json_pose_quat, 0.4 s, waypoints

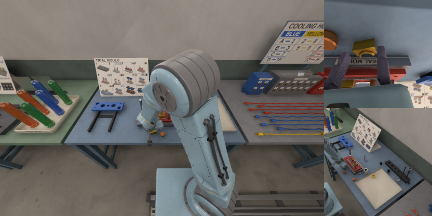R 364 260 35, 20 7 -98, -30 95 0, 52. Base. Head 0 47. Camera 20 185 617, 68 0 -73, 0 -100 0
{"arm": {"position": [0.364, 0.260, 0.035], "rotation": [0.106, -0.152, 0.983, 0.018], "gripper": 0.052}, "base": [0.000, 0.000, 0.000], "head": [0.000, 0.821]}

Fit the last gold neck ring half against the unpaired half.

{"arm": {"position": [0.368, 0.257, 0.024], "rotation": [0.106, -0.151, 0.983, 0.018], "gripper": 0.041}, "head": [-0.002, 0.821]}
